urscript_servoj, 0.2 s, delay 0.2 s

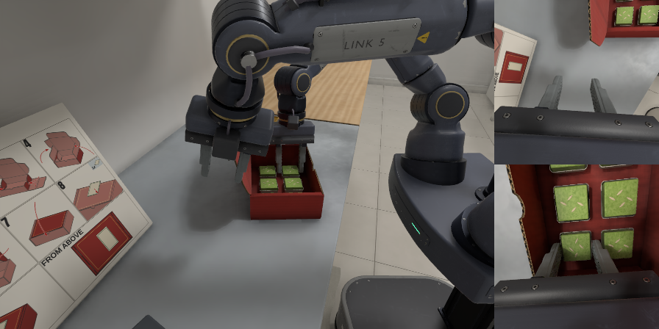R joints 3 37 24 99 -30 54 -56, 466 -85 25, -1 17 -98, 100 3 0, 46. L joints -17 36 -27 58 15 78 -101, 606 205 203, 19 -30 -94, -98 2 -21, 42. Torso joints 442. Base. Camera 550 616 468, 4 -85 -53, -100 -3 -2
servoj([0.0488, 0.6481, 0.4159, 1.7256, -0.5191, 0.9415, -0.9687]) # right
rq_move(147) # right
servoj([-0.2917, 0.6291, -0.4774, 1.0111, 0.2537, 1.3593, -1.7664]) # left
rq_move(157) # left
set_torso([0.442])
set_base([0.000, 0.000, 0.0000])

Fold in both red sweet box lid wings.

servoj([0.0479, 0.6291, 0.4254, 1.7162, -0.5064, 0.9689, -0.9746]) # right
rq_move(122) # right
set_base([0.000, 0.000, -0.0003])
